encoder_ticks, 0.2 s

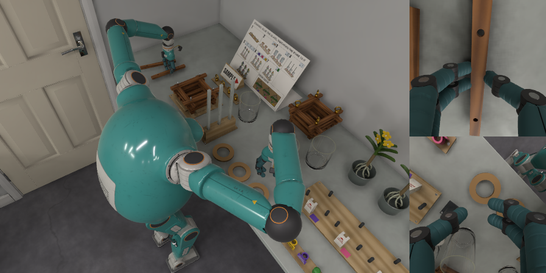R joints 95 102 -68 134 112 -90 -80, 305 -313 206, -1 -1 -100, -70 71 0, 25, tips 0 -22 146, 12 21 147, -12 20 146. L joints 70 101 -88 86 -73 62 -94, 369 597 24, -1 1 -100, -1 -100 -1, 12, tips 0 15 145, 12 -14 147, -12 -14 147. Torso joints 474. Base. Camera -232 -705 1178, 34 53 -78, 85 -53 1
3132,3211,1274,3573,3320,1029,1135,25,0,-22,146,12,21,147,-12,20,146,2844,3201,1047,3027,1223,2754,975,12,0,15,145,12,-14,147,-12,-14,147,474,0,0,2048

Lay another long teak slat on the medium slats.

3131,3211,1274,3573,3320,1029,1135,25,0,-21,146,12,21,147,-12,21,146,2872,3230,1075,3040,1223,2812,977,0,0,-12,131,12,8,137,-12,7,137,474,0,0,2048
